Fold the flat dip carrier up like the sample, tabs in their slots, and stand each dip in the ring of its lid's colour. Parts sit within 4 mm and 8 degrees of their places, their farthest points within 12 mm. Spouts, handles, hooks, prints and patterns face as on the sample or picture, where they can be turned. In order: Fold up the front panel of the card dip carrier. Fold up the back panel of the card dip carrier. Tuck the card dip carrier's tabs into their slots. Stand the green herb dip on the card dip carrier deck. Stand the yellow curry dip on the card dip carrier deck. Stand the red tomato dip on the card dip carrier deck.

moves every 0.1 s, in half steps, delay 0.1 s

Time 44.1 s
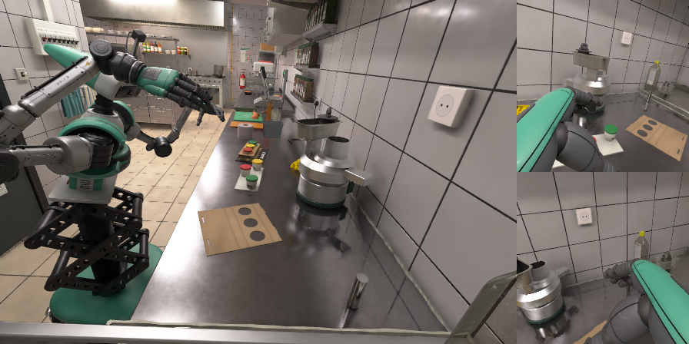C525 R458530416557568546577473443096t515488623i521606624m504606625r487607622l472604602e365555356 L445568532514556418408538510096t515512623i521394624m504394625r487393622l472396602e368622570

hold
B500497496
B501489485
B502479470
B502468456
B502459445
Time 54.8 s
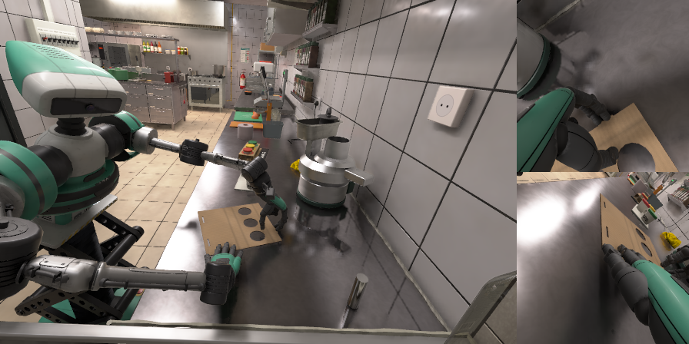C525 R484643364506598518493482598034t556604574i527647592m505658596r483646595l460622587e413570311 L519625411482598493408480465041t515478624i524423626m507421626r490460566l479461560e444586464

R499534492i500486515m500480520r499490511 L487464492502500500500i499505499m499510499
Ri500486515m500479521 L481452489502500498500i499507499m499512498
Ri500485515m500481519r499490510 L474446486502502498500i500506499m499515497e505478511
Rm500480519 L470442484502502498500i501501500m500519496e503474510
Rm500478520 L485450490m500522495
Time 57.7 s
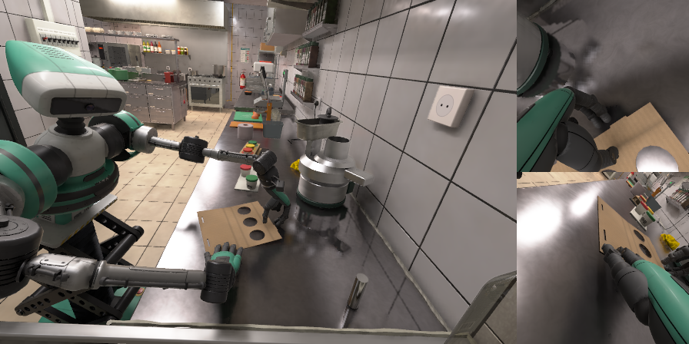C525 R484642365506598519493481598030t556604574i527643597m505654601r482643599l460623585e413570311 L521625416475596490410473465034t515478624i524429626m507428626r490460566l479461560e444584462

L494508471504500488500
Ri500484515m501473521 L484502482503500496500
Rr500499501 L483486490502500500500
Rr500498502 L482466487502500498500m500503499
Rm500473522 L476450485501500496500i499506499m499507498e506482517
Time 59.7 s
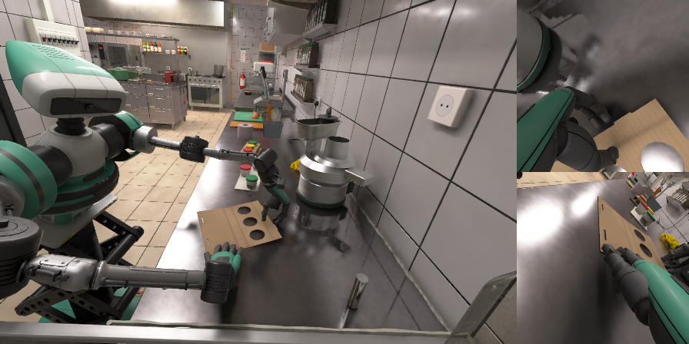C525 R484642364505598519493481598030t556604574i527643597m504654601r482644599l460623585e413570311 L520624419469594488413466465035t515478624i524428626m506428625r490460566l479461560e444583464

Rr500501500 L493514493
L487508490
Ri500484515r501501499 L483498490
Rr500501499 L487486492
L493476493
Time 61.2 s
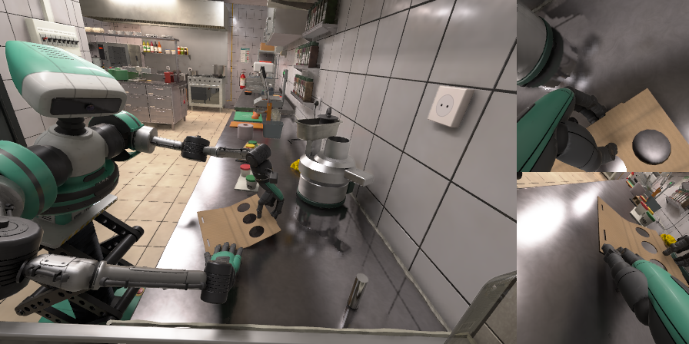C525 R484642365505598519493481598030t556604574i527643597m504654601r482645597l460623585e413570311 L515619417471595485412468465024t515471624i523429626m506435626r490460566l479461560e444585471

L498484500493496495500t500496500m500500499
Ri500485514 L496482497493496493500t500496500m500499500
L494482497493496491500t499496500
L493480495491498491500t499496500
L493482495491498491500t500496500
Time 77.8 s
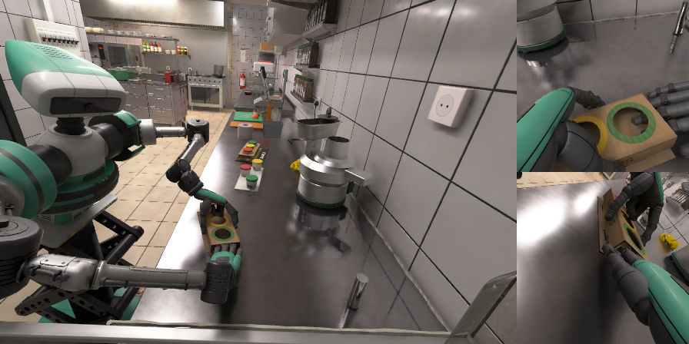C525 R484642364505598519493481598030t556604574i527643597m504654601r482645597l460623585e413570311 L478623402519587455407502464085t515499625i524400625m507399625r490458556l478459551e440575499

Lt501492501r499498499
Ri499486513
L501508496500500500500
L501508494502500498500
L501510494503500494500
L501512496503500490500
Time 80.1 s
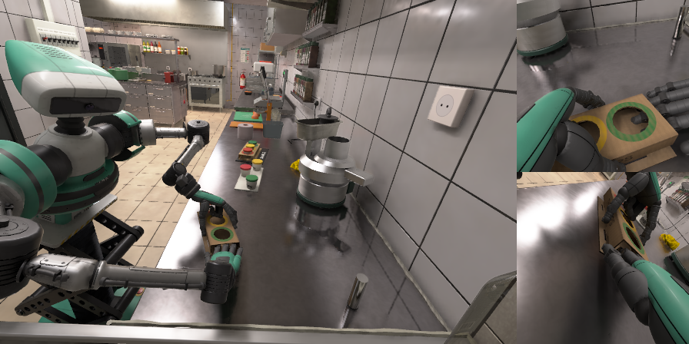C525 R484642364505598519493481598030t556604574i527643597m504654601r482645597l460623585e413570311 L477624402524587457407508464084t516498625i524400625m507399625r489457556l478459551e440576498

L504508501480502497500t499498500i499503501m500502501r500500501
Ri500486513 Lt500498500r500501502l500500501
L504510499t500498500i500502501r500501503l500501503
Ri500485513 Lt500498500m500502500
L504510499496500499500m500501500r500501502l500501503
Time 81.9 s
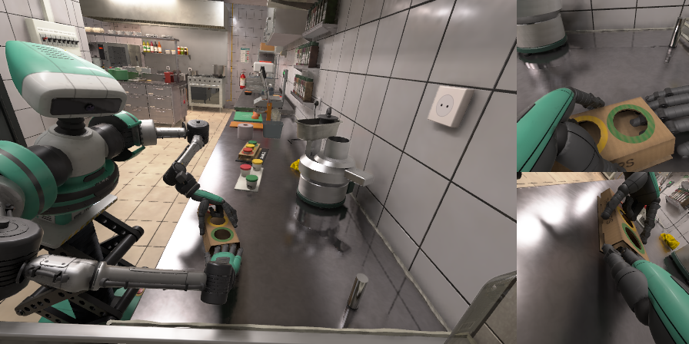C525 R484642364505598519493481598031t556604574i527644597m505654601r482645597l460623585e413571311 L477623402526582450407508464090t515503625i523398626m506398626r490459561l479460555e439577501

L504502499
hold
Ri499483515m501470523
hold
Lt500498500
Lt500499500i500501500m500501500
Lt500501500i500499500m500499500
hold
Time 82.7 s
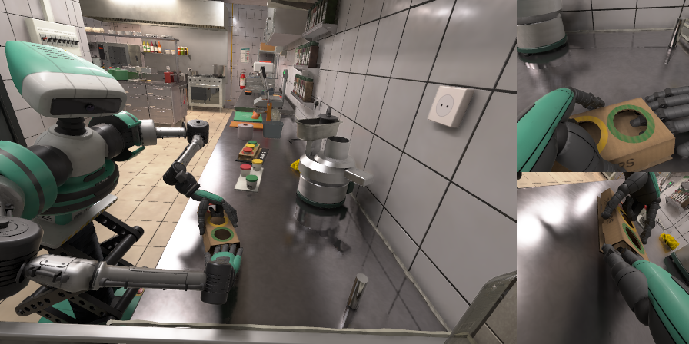C525 R484642364505598520493481598030t556604574i527643597m505654601r482645597l460623585e413570311 L477623402526582449407508464091t516504624i524398626m506397626r490459561l479460555e439577501

Ri499484514
Rm501471523
hold
Lt499498500
Ri499484514
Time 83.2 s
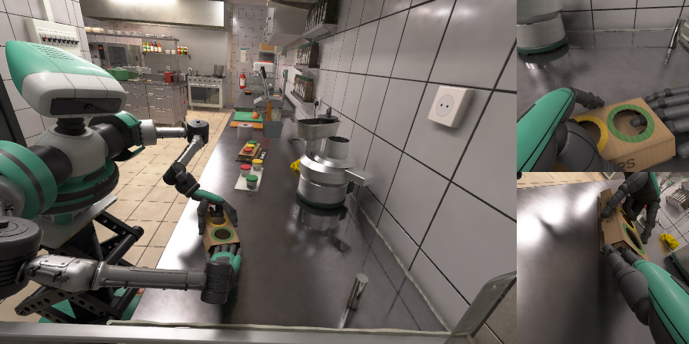C525 R484642364505598519493481598030t556604574i527643597m504654601r482645597l460623585e413570311 L477623402526582449407508464094t516506624i524397625m506396626r490459562l479460555e439577501

Lt499499500i500502500m500499499r500501505l500501504
Lt499500500i500508500
Lt499496500i500501500m500501500
Lt499491502i500501501m500503501r500500499l500499500
Lt500489502m500504501r500500497l501499498
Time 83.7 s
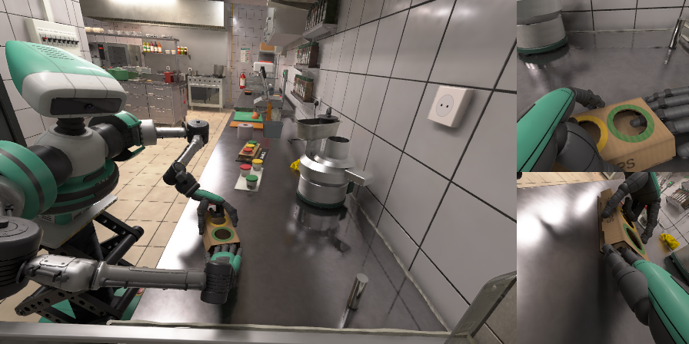C525 R484642364505598519493481598030t556604574i527643597m504654601r482645597l460623585e413570311 L477623402527582449407508464093t516505624i524398625m506396625r490460566l479461559e439577501

Lt500491501i499505501m500505500
Li499506501m500506500r500500497l500500498
Rm501470523 Lt500493500i499506501m500507500r500500497l500500498
L504506497501500504500t500492501i499506502m500507501l500500498
L506506497506500513500t500490501i499507502m500508501r500500497l501499498
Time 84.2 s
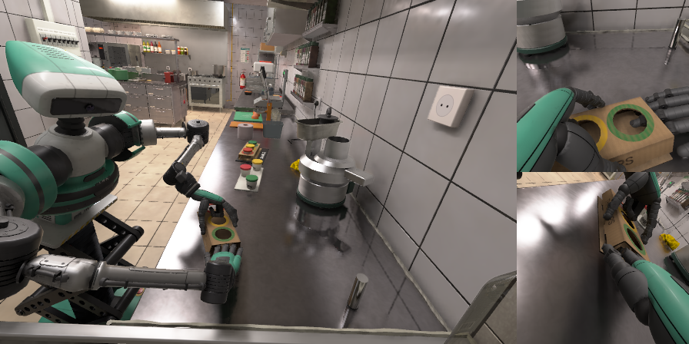C525 R484642364505598519493481598030t556604574i527643597m504654601r482645597l460623585e413570311 L477623402527582450407508464087t516500625i524399625m506397625r490460562l479460556e439577501

L509508495511500520500i499508502l501499498
Ri499485514 L507510493510500515500r500499497l500499498
Rm501471523 L503510494i498509501l500500498
Lr500499498l500500498
Rm501471523 Lt501492500r500499498l500499498
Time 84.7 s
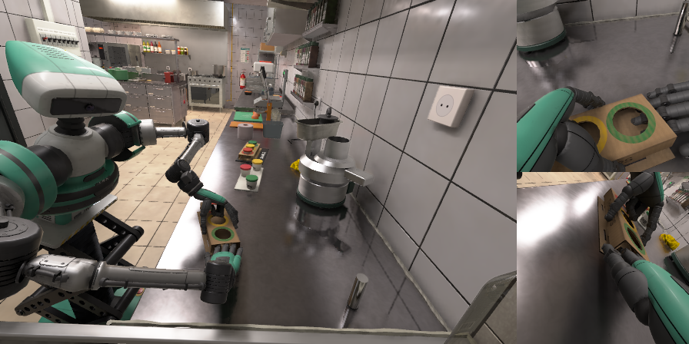C525 R484642364505598519493481598030t556604574i527644597m504654601r482645597l460623585e413570311 L478623402519587455407502464084t515498625i524400625m507399625r490459558l479459552e440575499

hold
hold
Li499507502r499499499
hold
L502506498494500499500
L500508498488500496500
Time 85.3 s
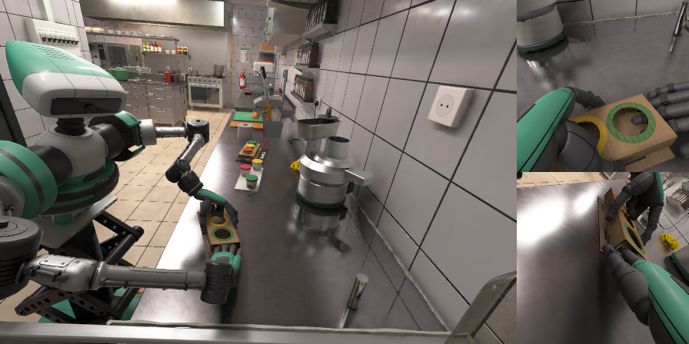C525 R484642364505598519493481598030t556604574i526644597m504654601r482645597l460623585e413570311 L478623402519587455407502464084t516498625i524400626m507399625r490458556l478458551e440576500

L500510498487500492500
Rm501470523 L498512498491502491500
L501512496495502493500
Ri500484515
hold
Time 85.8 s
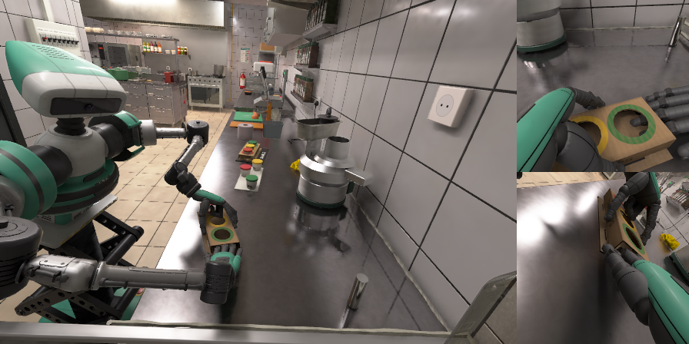C525 R484642364505598519493481598031t556604574i526644596m504654601r482645597l460623585e413571311 L477624402526582449407507464083t516498625i524400626m506400626r490458556l479458550e439578502

hold
R502524486 L503510496
R502506484i500484514
R504496482
R505490478i500485512 L501512496
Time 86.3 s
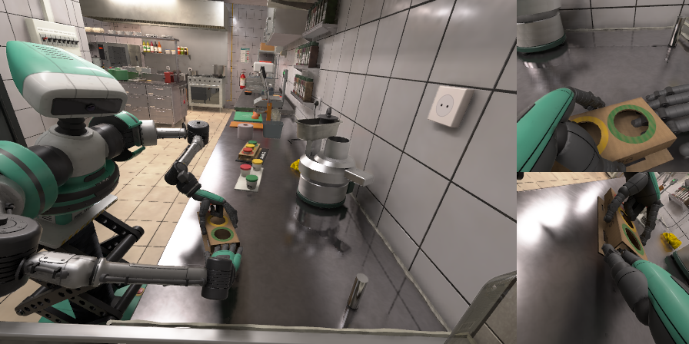C525 R484640363505598517493484598027t556604574i527640601m505651605r482644598l460623585e413569311 L478623402525582449407506464083t516498625i524400626m506400626r490458556l479458550e439578502

R504496482i500489509m499475517r500500501 Li499507501m500503500r500499500
R504502488i500496503m499476515 Lt501492501
R503512492i500501500m498480513r500502498
R503524494i500503498m498483510 Lm500501500
R501536492i500505496m498486509
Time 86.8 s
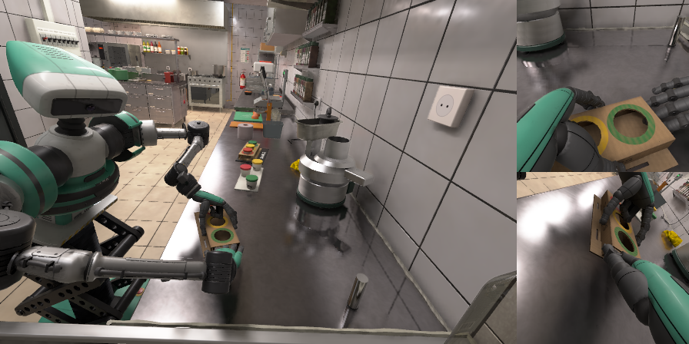C525 R485637361505599513493487599018t556604575i527631609m506641614r482643600l460623585e412566311 L478624402525582449407506464082t516498625i523400625m506402626r490457556l479458550e439578502

R501546492i500505496m498487509r500503497
R503550492i500503497m498487509r500501499
R503550494i500502497m498488509
R502544498i500502498m498487510
Ri500499501m498487512
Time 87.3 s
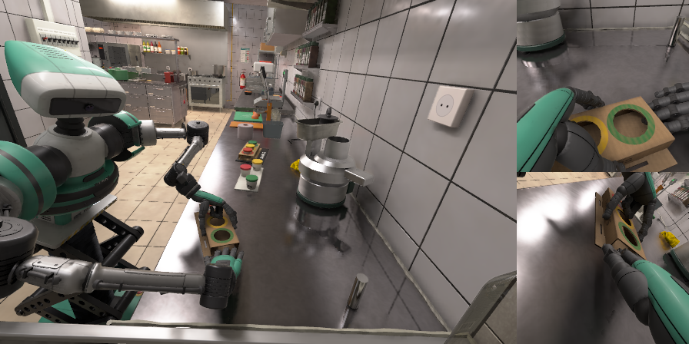C525 R485641359506598518493483598028t556604575i526642598m505652603r482645597l460623585e412570311 L477624402526582449407507464082t516498625i523400625m506401626r490457556l478458551e438578502

Ri500498502m497485514
Ri500499502m497485514
Rm498486514
Rm498485515 L502504498497500504500
Ri500497503 L498504498495500505500
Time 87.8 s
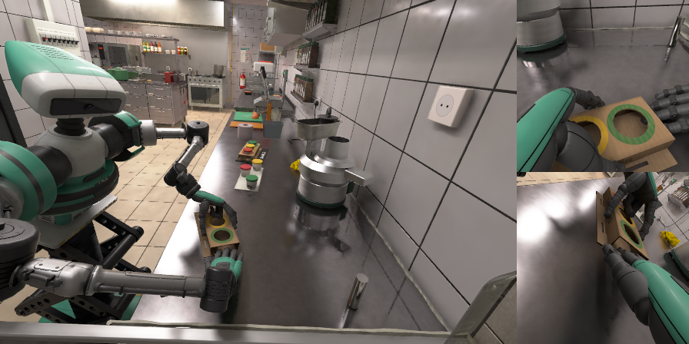C525 R485642359506598517493483598031t556604575i526645596m504655600r482645597l460623585e412570311 L477624402525582449407506464082t516498625i523400625m506401626r490457556l478458551e439578502

L494504497495500505500
Rm498484516 L491504495e500496498
hold
Ri500496504 L498506498
Ri500495505m498483516
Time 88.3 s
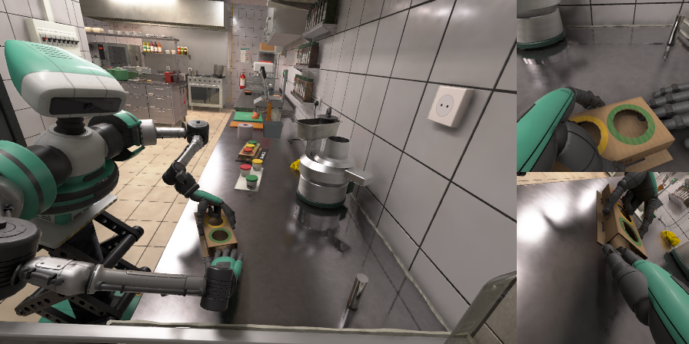C525 R485642359506598517493483598032t556604575i527645595m504655600r482645597l460623585e412570311 L476624401524582448407504464084t515498625i524400625m506399625r490457556l478458551e439577501

Lm500505501
Ri501495505m499482517
Ri501495505m499481518 L498506498
Ri501495506m499481518 L496508497498500500500
Ri500496505m499480518 L498510498498500498500
L498512498499502494500
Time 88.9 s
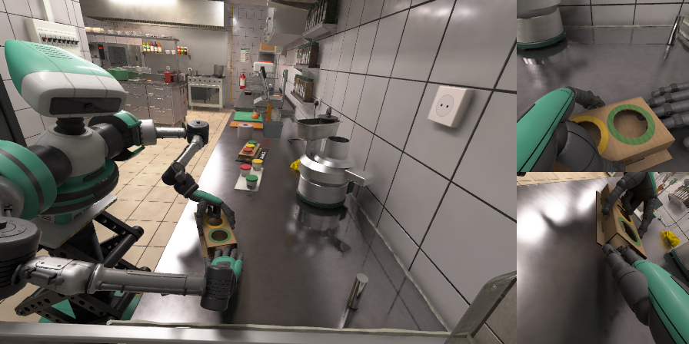C525 R485642359506598517493483598031t556604575i527644596m504655600r482645597l460623585e412570311 L475624401525582448407505464084t515498625i524400625m506399626r490457556l478458551e439577501

Ri500495506 L498514500499502492500
Rm499480518 L500514500499500492500
L500514498499500496500
Rm499480518
hold
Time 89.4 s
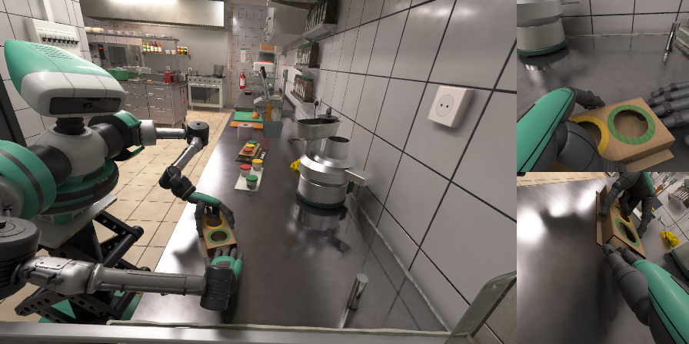C525 R485642360506598517493483598030t556604575i527644597m504654601r482645597l460623585e412570311 L475624401530581449407512464084t516498625i523400625m506400626r490457556l479458550e439578500

Rm499479518
hold
R503518496
R503506492 L502514498
R506496489m500480517
R506488485
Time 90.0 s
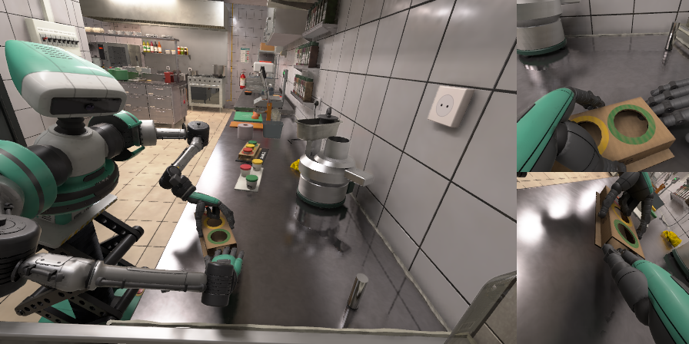C525 R485640359505599515492485599028t556604575i527641599m504651604r482645597l460623585e412569311 L475624401530581449407512464084t517498625i524400625m506400626r490457556l479458550e439578500

R509492479i500497502
R509496477i500503497m500484512
R510494471i500505495m500495504 L502514500496500499500
R512494467m501498502 Lt499492500i499508502m500504500
R509496475m501502499
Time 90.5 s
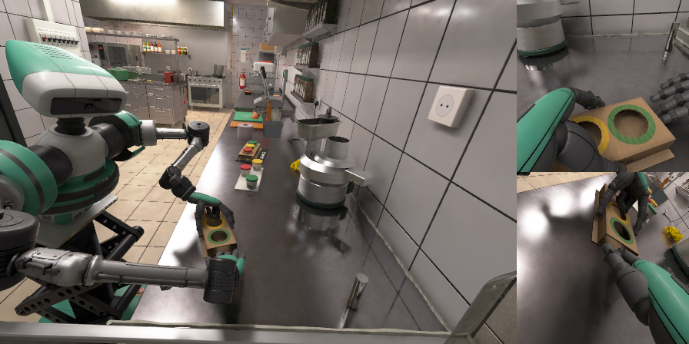C525 R487636354505599511493490599023t556604575i527643598m504640614r482645597l460623585e412567311 L475624401530581450407513465084t517499625i524400626m506400626r490457556l479458550e439578500

Rm501504497
Rm500507494
Rm500510490 L500514498
hold
Rm500506494
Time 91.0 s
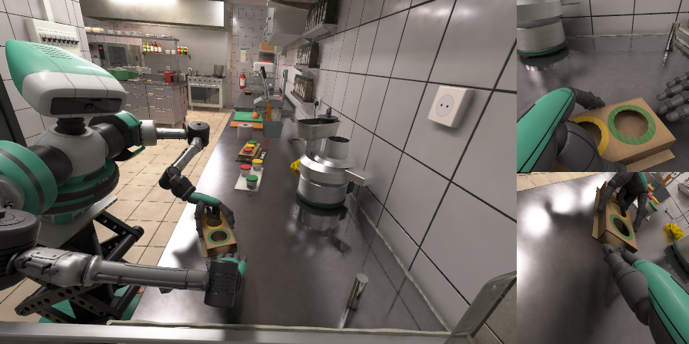C525 R488636351505599509493491599028t556604575i527643597m505649606r482645597l460623585e413566312 L475624401531581450408513464084t517499625i523400626m506400626r490457556l479458550e439578500

R502502500
R504504501 Lt498491501
hold
hold
hold
R503488490 L500512498t498493500i500506501m500503500
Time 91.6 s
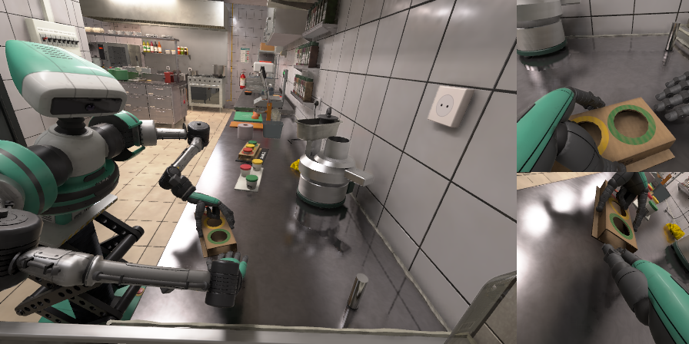C525 R488636352505599509493491599030t556604575i527643597m505654602r482645597l460623585e413567312 L475624401531581450408513464084t516499625i523400626m506400626r490457556l479458550e439578500

R509472481 Lt499498500i500502500m500501500
R512454471 L500510498t500501500i500499500m500499500l500500501
R513442465 L500506498t500501500i500499500m500499500l500500501
R513436463 L500492498t500502500i500499500m500498500l500499500
R512436467 L502472500t500502500i500498499m500497500l500500499e499486506
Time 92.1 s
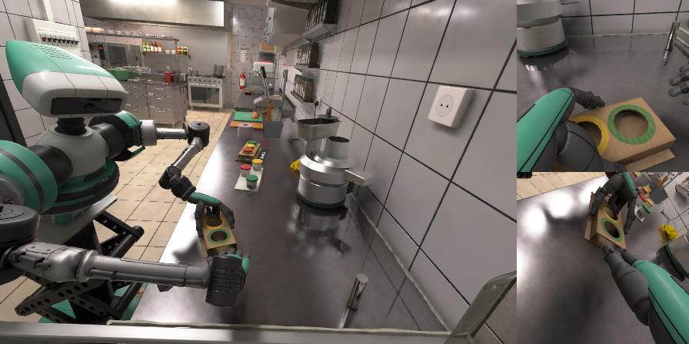C525 R490627346505599509493491599030t556604575i527643597m505654602r482645597l460623585e413564312 L475624401530581450407512464087t516500625i524399625m506399626r490457556l479458550e439578500

R509446475 L503444504t500507500i500497499m500496500r500501501l500501501e496470512
R506460483 L504428513t500509499i500497499r500500503l500501503e491464519
R503478490 L512438546502498502500t499508499i500498500r500501504l501502506e476468543
L521464582505496507500i500499500r500502507l500501504e460480569
L530484605507494509500t499502499i500499500e446490584
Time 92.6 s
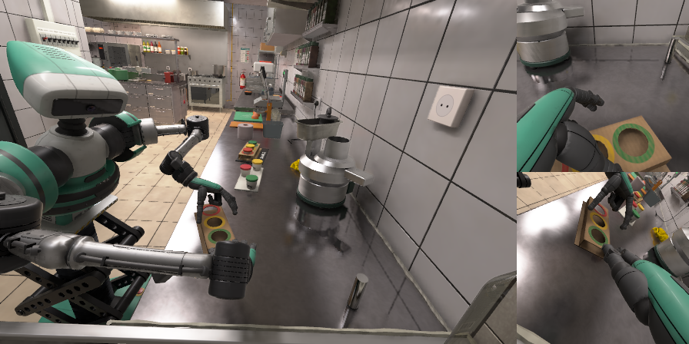C525 R493614339505599509493491599030t556604575i527643597m505654602r482645597l460623585e414561314 L477610408530581450408511463096t516511624i524395624m506395626r490458560l479460554e434570510

L533498615507494509500r500499503l500500502e436498586
L534500620507494509500r500500502e428500581
L534502622507494509500t500501500m500499499r500500502e426504573
L534500620507494509500l500500502e429502559
L532502619509494509500
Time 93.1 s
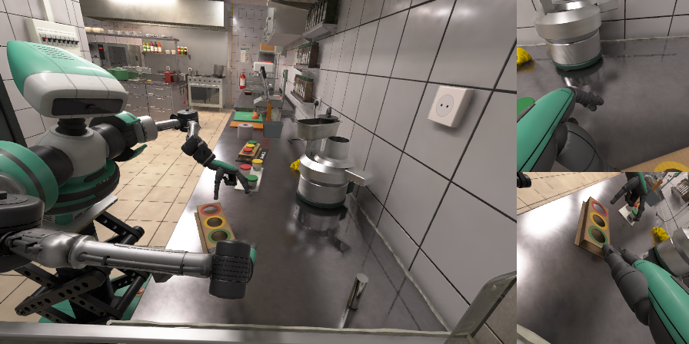C525 R493614339504599509493491599030t556604575i527643597m505654602r482645597l460623585e414561314 L486609440525586456409506459096t515512623i524394624m506394625r490459565l478460557e415570531

L534502620509494509500
L535500618507494509500l501500501
L531500613507494509500
L529500603507494507500
L522502574505496505500l500501501
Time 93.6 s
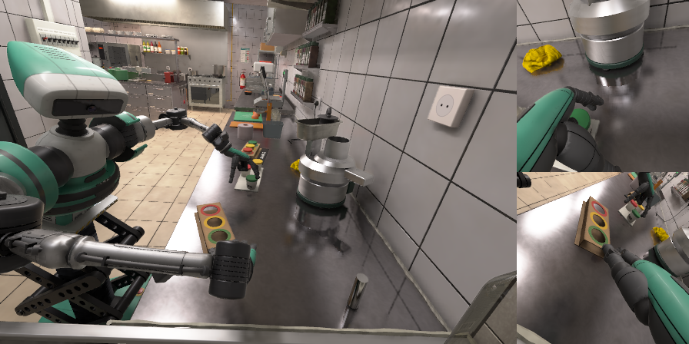C525 R493614339504599509493491599030t556604575i527643597m505654602r482645597l460623585e414561314 L494610469520591463411501454096t515512623i524394624m506394625r490459566l479460559e403572538

L514500544504498503500
L505500521
hold
L500500500
hold
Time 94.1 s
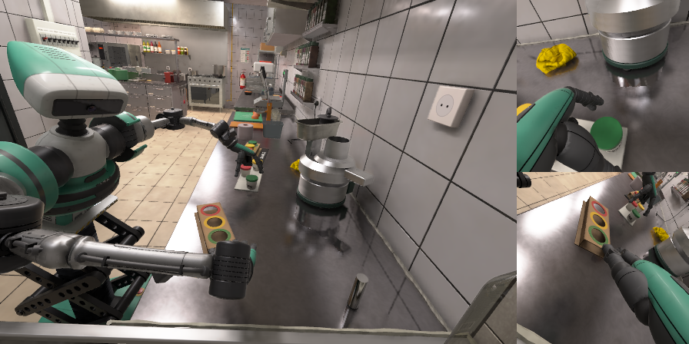C525 R493615339504600509493491599030t556604575i527643597m505654602r482645597l460623585e414561314 L498610481519592466412500453096t515512623i524394624m506394625r490459566l479461560e400573540

hold
hold
R498498500 L498498500
L494496501
R498498500
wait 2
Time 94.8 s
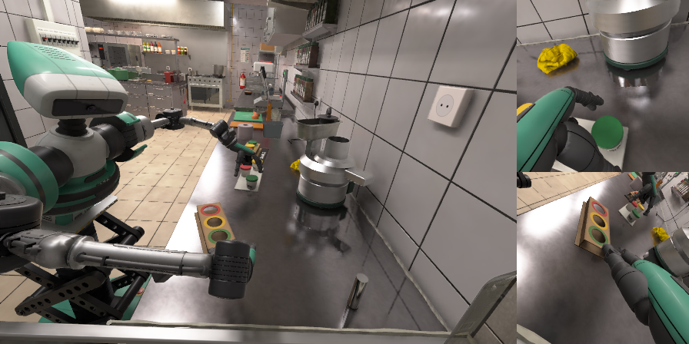C525 R493614339504600509493491599030t556604575i527643597m505654602r482645597l460623585e414561314 L497610481519592466412500453096t515512623i524394624m506394625r490459566l479461560e399573540

L509508505t500498501i500502501m500503501
L519516511500498500500t500493501i500507501m500508500
L520522513t500489501i500511501m500513500
L519526511t500487501i500512500m500512500e508494497
L511528508t500488500i500511500m500512500e504498497
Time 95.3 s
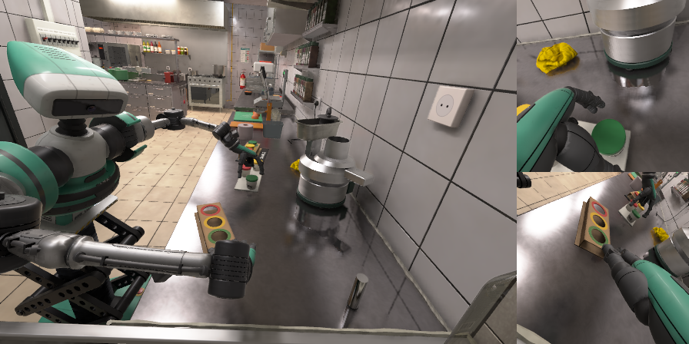C525 R493614339504600509493491599030t556604575i527643597m505654602r482645597l460623585e414561314 L500613483519592466412500452088t515505624i524402626m506402625r490459566l479461560e401573539

L504522503t500489500i500511500m500511500
L500514500t500495500i500502500m500503500l500500499
Lt500498500i500501500m500501500l501500500
Lt500499500i500501500m500501500
Lt500494500i500504500m500504500r500500499l500500499
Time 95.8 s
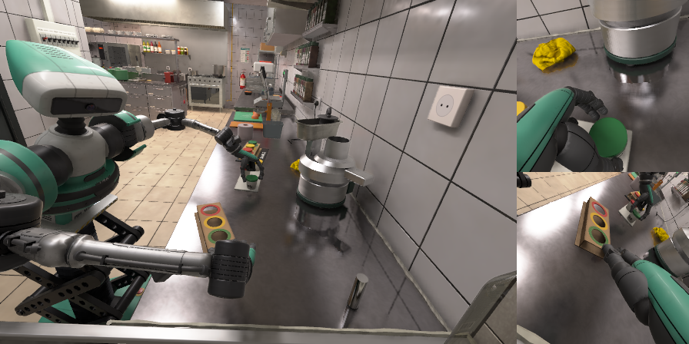C525 R493614340504600509493491599030t556604575i527643597m505654602r482645597l460623585e414561314 L502618484519592466412500452063t515492624i524413626m506414625r490459566l479461559e401573539

Lt500499500i500501500m500502500r500501500l500499500
Lt500498500i500501500m500501500
Lt500501500r500500501l500500501
L500498502i500501500
hold
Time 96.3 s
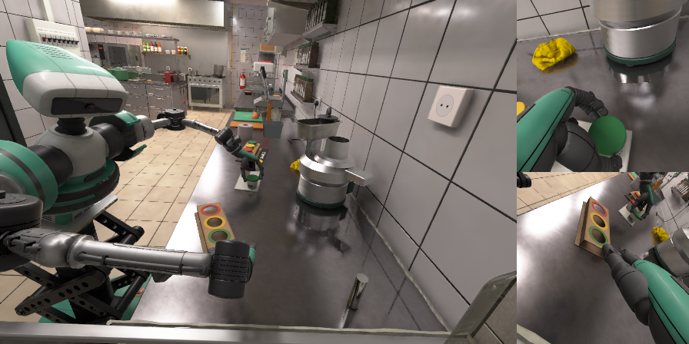C525 R493614339504600509493491599030t556604575i527643597m505654602r482645597l460623585e414561314 L502617484519592466412500452058t515489625i524416626m506417625r490460566l479461560e401573539

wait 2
L498500500t500495500i500505500m500506500
L498502500t500489500i500511500m500511500
L500502500t500496500i500501500m500501500r500500499l500500499
Lt500493499i499502499m500501499r500500498l500500498
Lt501489498i499504499m500502499r500500497l501500497
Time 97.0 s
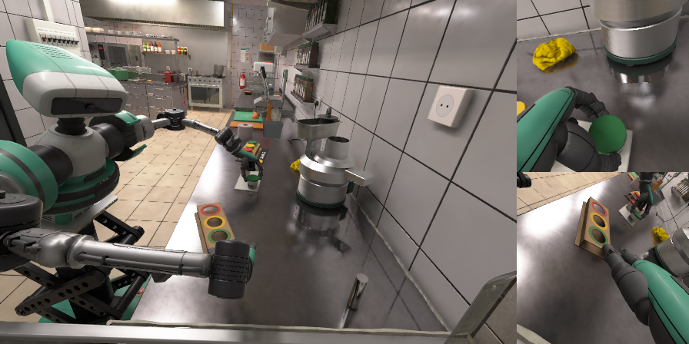C525 R493614339504600509493491599030t556604575i527643597m505654602r482645597l460623585e414561314 L502618484519592466412500452050t515486625i524420626m506422625r490460566l478461559e401573539

L500498500i499506499r500500497
L498482498t501490499i500509499m500506499r500500497l501499497
L499462496t500490499r500500497
L497438490i499509499m500505499r500500497l500500498
L495424479t500490499r500500497l500500498
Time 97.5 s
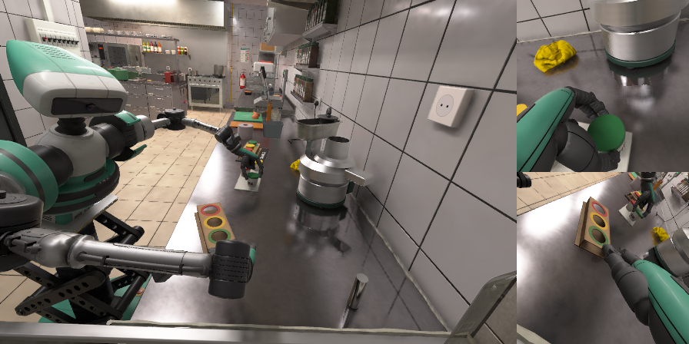C525 R493614340504600509493491599030t556604575i527643597m505654602r482645597l460623585e414561314 L502614484519592466412500452045t515483624i524421625m506424625r490460562l479460555e401573539

L489434448500504502500
L481456417500506502500t501489499i499507500r500499497l500499498e537478481
L474480392500508500500e544478476
L472494379500510500500
L470500375500510500500r499499499l500499499
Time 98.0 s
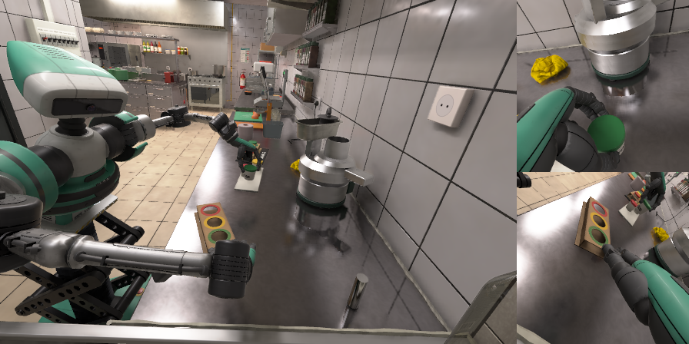C525 R493615339504600509493491599030t556604575i527643597m505654602r482645597l460623585e414561314 L497600463517592465410500456045t515483624i524422626m506424625r490459557l479459552e412567533

L469500373500510500500
L469500373500510500500e567482436
L469502373500510500500t502490499r500499499l500500499e564480432
L470502375498510500500e561482423
L470504377498510500500e558488417
